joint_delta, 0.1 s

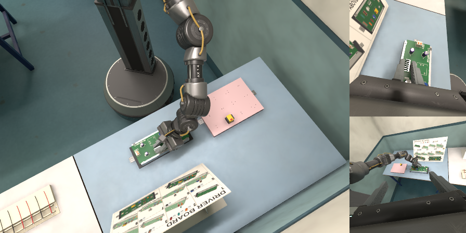R joints 154 17 -122 144 -5 -17 -26, 334 48 613, 28 78 -56, 92 -39 -9, 110. L joints 39 44 -49 45 -46 16 -155, 598 433 70, 47 -50 -73, -73 -69 0, 17. Torso joints 922. Camera 787 626 1037, -33 -16 -93, -26 96 -7

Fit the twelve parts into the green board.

R502500501500500501502500 L487539526574473457529500 T499
